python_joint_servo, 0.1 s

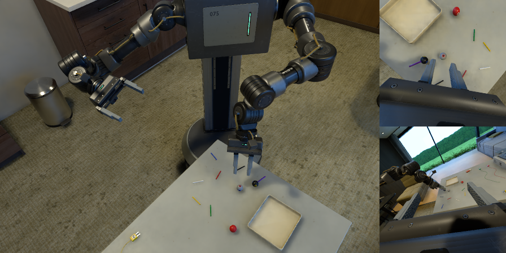R joints 14 57 23 111 -63 26 -100, 506 -381 283, 57 82 -12, 78 -58 -23, 110. L joints 88 0 -93 71 -69 -25 -36, 658 -27 72, 48 -11 -87, -23 -97 0, 34. Torso joints 673. Camera 1158 -176 868, -67 -2 -74, 5 100 -7
right.servo_j([0.248, 1.002, 0.398, 1.931, -1.102, 0.450, -1.742])
right.gripper.move(0.110)
left.servo_j([1.536, -0.006, -1.630, 1.231, -1.210, -0.438, -0.630])
left.gripper.move(0.034)
torso.move(0.673)

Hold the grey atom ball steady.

right.servo_j([0.249, 1.002, 0.396, 1.931, -1.102, 0.449, -1.742])
left.servo_j([1.529, -0.008, -1.634, 1.218, -1.196, -0.438, -0.644])
